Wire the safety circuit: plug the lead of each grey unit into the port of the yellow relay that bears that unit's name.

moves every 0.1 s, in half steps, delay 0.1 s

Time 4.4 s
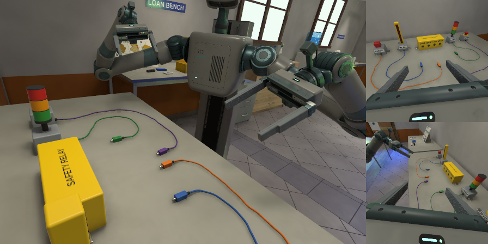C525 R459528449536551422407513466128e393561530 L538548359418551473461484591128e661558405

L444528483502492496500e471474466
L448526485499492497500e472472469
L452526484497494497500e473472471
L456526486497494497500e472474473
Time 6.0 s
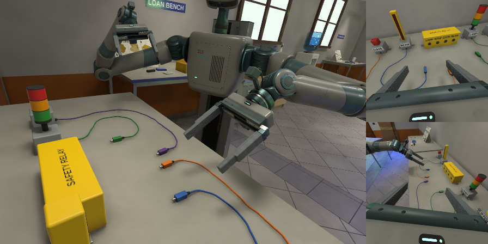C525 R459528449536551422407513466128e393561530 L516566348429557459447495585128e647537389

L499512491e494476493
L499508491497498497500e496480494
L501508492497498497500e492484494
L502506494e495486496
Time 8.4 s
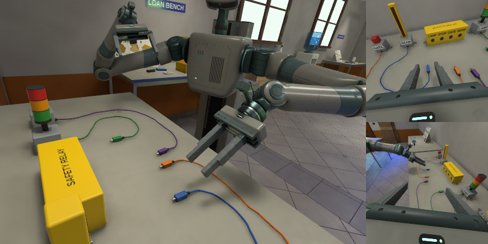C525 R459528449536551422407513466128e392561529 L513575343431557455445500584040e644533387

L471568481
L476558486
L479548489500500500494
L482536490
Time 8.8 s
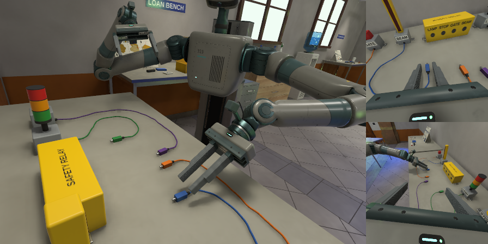C525 R459528449536551422407513466128e393561530 L508587340431558456446500584030e638538385

L484530491
L492520494
hold
hold
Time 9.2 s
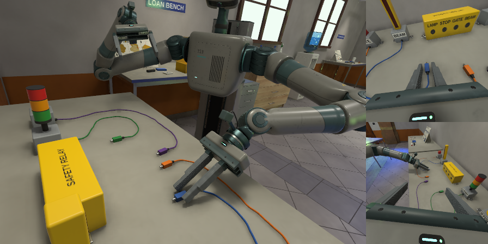C525 R459528449536551422407513466128e393561530 L505592338431558456446500584030e635542384

L499496502500500500470
hold
hold
L501498503
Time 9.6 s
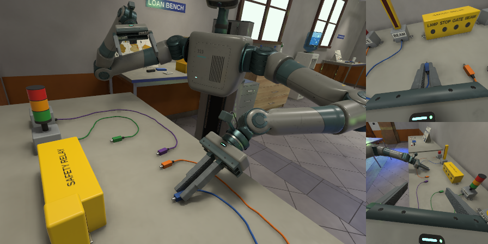C525 R459528449536551422407513466128e393561530 L505592338431558456446500584014e635542384

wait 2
L497478503
L491456507
L479434515e479468487
L461428525
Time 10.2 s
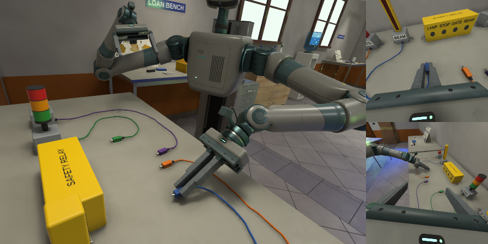C525 R459528449536551422407513466128e393561530 L505589339431558456446500584014e634541384

L436440538500498500500
L416460551500496500500
L398480562e397514472
L391492565498494499500e381520474
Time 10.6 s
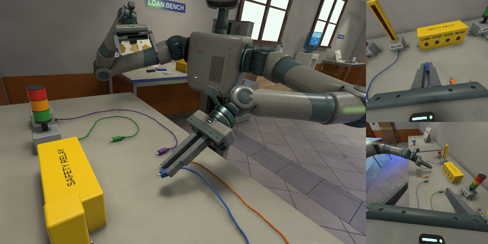C525 R459528449536551422407513466128e393561530 L493579345432558455445500583014e626538380

L387498568e377522479
L389500568499494502500e372522485
L389502568e371518492
L390502567499496502500
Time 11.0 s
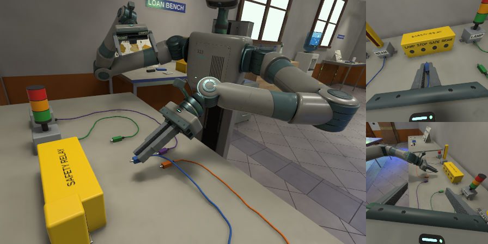C525 R459528449536551422407513466128e393561530 L474579356433558453442500582014e606541376

L392504561500496500500
L399506551500496500500
L413510531
L429514509499498502500e426510512
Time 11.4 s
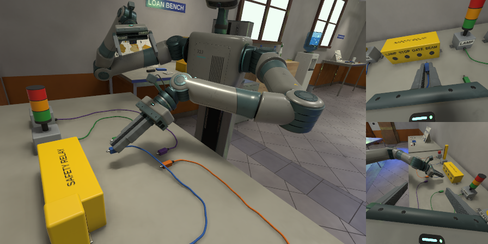C525 R458528449536551422407513466128e392561530 L456580366434558451441500580014e584544377

L446516490e448508511
L459516483
L475512487
hold
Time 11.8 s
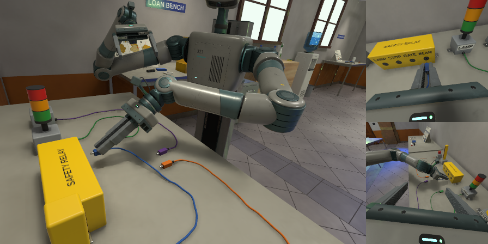C525 R458528449536551422407514466128e393561530 L446583365435557451440500580014e573546379

hold
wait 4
L504496500
hold
hold
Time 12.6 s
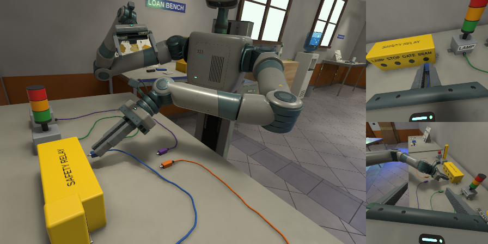C525 R458528449536551422407514466128e393561530 L445584364434557451440500580014e572546379

hold
L496498494
L489498489
L486498488
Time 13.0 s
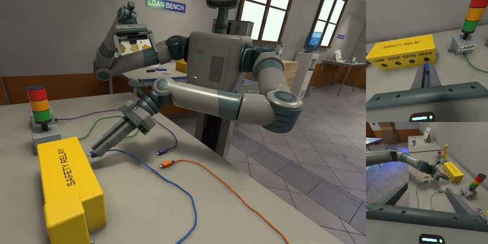C525 R458528449536551422407514466128e393561530 L445584364434557451440500580014e572546379

L486498488
L488498488
L488498488500500500500
L488496488
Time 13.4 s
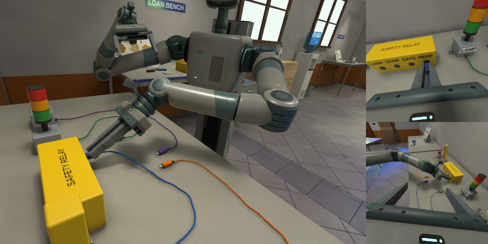C525 R458528449536551422407514466128e393561530 L442584362434557451440500580014e570546379

L486496486
hold
hold
hold
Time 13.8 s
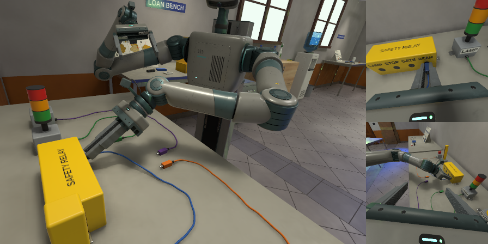C525 R459527449536551422407513465128e393561530 L441584361435559452440500580014e569545380

hold
hold
L501496498
L506496502
hold
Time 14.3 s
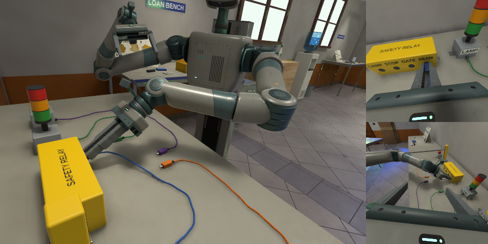C525 R459528449536551422407513465128e393561530 L440584361435558452440500580014e568546380

hold
hold
L504498502500500500518
L503498499
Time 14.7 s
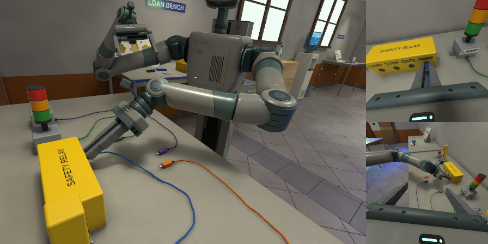C525 R458528449536551422407514466128e393561530 L440584361434558451440500580014e569546380

hold
L501498498
hold
hold
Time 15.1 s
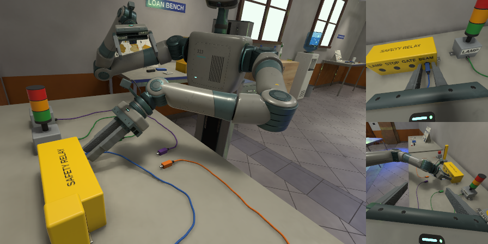C525 R458528449536551422407513465128e393561530 L441584360435558451440500580032e569546380

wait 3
L513482510
L526464522500500500503e516478492
L537450546e522474490
L544450571500500500506e516476492
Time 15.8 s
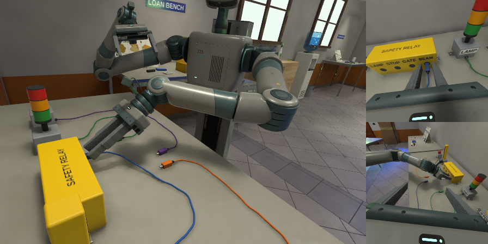C525 R458528449536551422407514465128e393561530 L442582362435558451440500580035e570545379

L540466597e505494498
L534484616500498500505e485506505
L527498626e470516509
R502498501 L525506627e460520513
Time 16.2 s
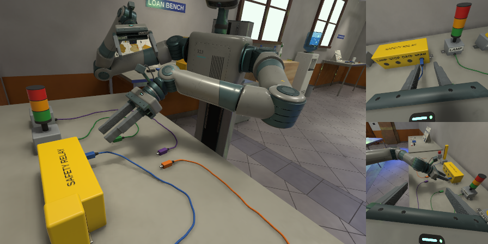C525 R459528449536551422407514465128e393561530 L449575376434557451440500580046e572542378

L520516612e459524515
L517524594e463530517
L514532571500498500500e470532515
L511532552499500502503e479530513
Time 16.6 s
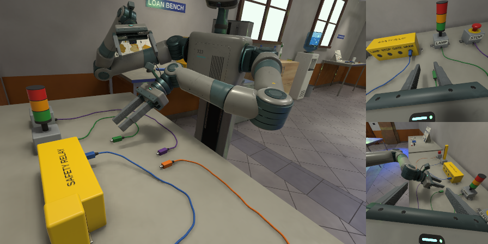C525 R458528449536551422407514465128e393561530 L452577394435557450440500580046e565546381

L507522531
L505512515500500500500
hold
hold
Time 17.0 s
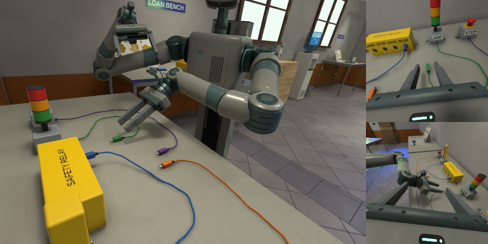C525 R458528449536551422407514465128e393561530 L453582402435557450439500579049e563550382

hold
hold
L496510494500500500487
L488524488
L483536484
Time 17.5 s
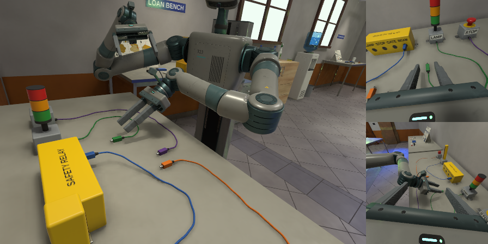C525 R458528449536551422407514465128e392561530 L453583402435557450439500579048e562550382

L481536483502502501494
L484534487
L488530488
L492520492
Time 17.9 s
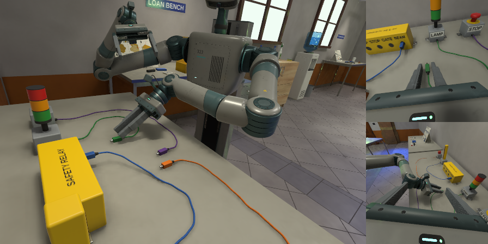C525 R458528449536551422407514466128e392561530 L449589399435558451440500580030e562554383

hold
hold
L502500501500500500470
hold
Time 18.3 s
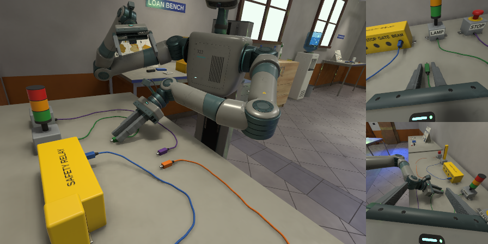C525 R458528449536551422407514466128e392561530 L448592398434557451440500580030e563556384

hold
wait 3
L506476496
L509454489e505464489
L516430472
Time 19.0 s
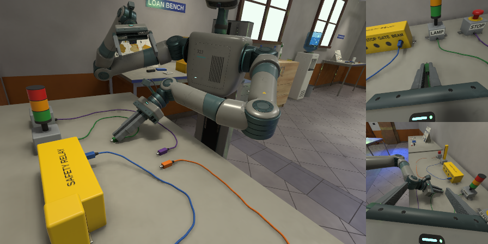C525 R458528449536551422407514466128e393561530 L448591398434558451440500580014e563555384

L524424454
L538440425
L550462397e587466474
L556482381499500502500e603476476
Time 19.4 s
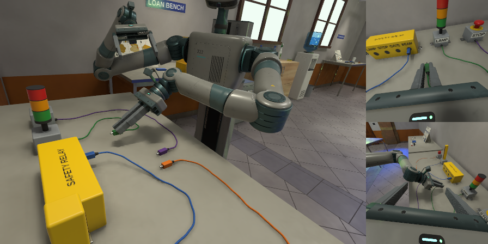C525 R458528449536551422407514465128e393561530 L451580391435558451440500580015e568547380

L561494376e605482481
L561500374e603486487
L561502374497500501500e594488492
L562500372e587484495
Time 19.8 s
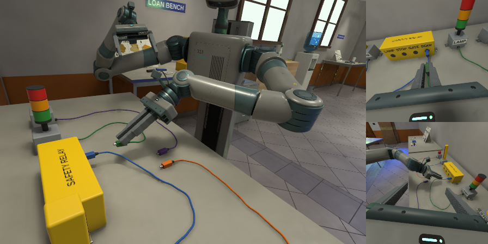C525 R458528449536551422407514465128e393561530 L460579373434557451440500580014e586543376

L561502374
L559502375
L549504382
L527508399
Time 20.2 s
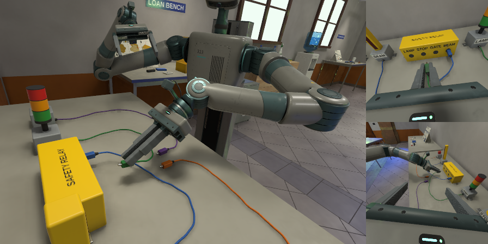C525 R458528449536551422407513466128e393561530 L471579348434557451440500580014e600541376

L504514419e492496499
L483518441
L474518459
L479510478
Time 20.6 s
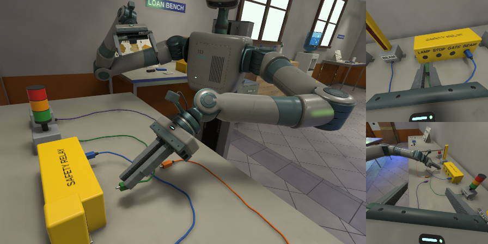C525 R459528449536551422407513466128e392561530 L473582333434557451440500580014e602540376

hold
L499500497
hold
hold
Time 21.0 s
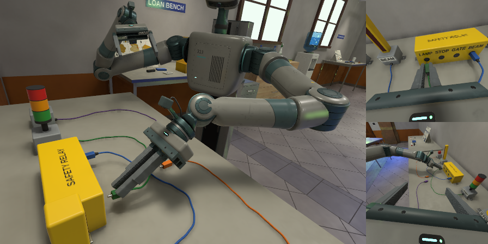C525 R459528449536551422407513465128e392561530 L470584330434557450440500580014e599541376

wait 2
L494496500506500492500
L489496495510500487500
L483494493512500486500
L486496492509500489500
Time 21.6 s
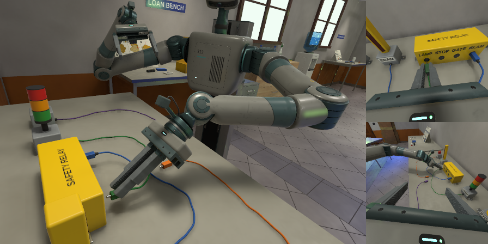C525 R459528449536551422407513466128e393561530 L469584329436560452440500580014e596538375

L488496493
L490496492
L490498494
L489498491
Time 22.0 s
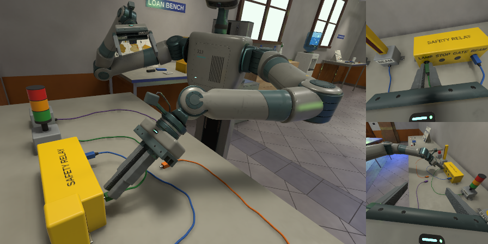C525 R459528449536551422407513466128e392561530 L467583328439565455440500580014e591535375

L487498490
L485498489
L487498490
hold
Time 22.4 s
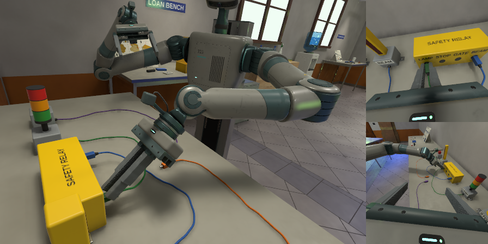C525 R459527449536551422407513465128e393561530 L466583327440566455440500580014e589535375

hold
L493498495
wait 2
L498498499
L503498503
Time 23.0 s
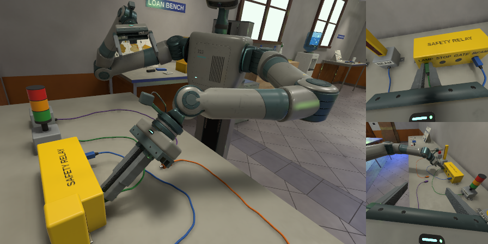C525 R459527449536551422407513465128e393561530 L465583327440566455440500580014e589535375

hold
hold
hold
L501496503499500502518
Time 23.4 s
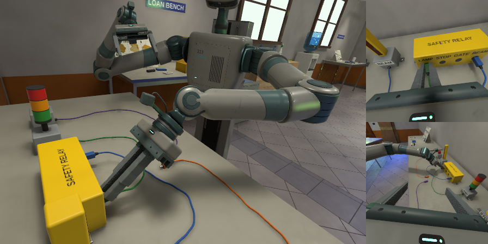C525 R458528449536551422407514466128e392561530 L465583327439565454440500580014e590535375

L499496502
hold
L500498500500500500500
hold
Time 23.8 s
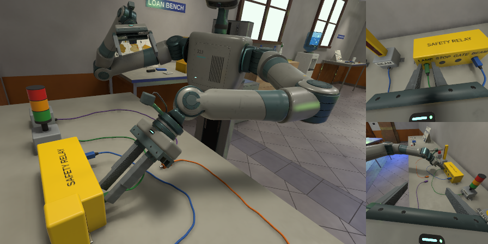C525 R458528449536551422407513466128e392561530 L465583327439565454440500580032e590535375

hold
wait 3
L513480510e513486499
L528462522500500500503e525476497
L547448543499500502500e551474497
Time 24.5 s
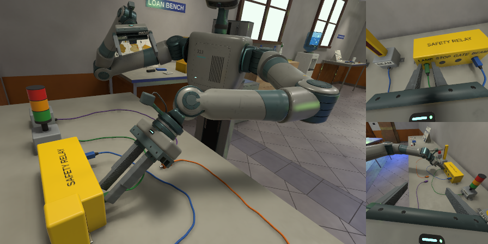C525 R458528449536551422407514466128e393561530 L465583327439565454440500580032e590535375

L562450565499500502504e565478499
L572466587498498504500e579494503
L577482602496498505504e584510507
L579494611495498507500e582520511
